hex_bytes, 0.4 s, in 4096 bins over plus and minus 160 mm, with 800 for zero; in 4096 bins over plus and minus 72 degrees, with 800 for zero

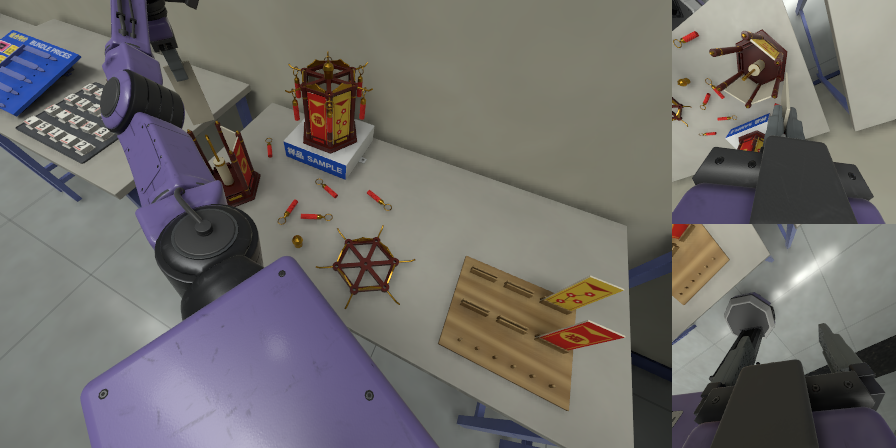R 478 357 -229, 0 100 0, 62 0 -79, 94. L -386 380 686, 1 100 -1, -42 1 91, 7. Base. Head 52 57. Camera 710, 0 84 54, 100 0 0

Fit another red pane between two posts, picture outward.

800800800800800800000838840BDD8008017C9FE9800800800800800
